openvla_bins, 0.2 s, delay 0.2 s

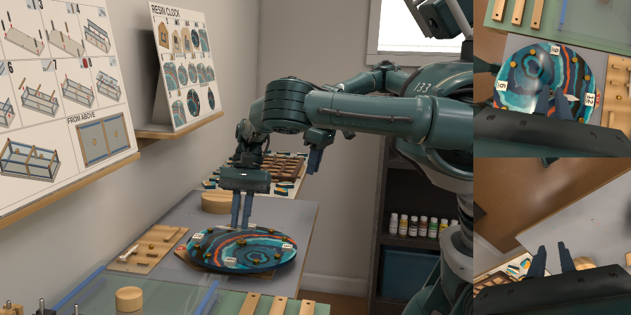R 215 32 1416, -18 93 31, -51 18 -84, 24. L 7 146 1122, -13 97 -18, -96 -8 27, 13. Base. Camera 482, 2 -97 -22

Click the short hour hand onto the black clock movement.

128 128 128 128 128 128 56 128 128 128 128 128 128 1 128 128 128
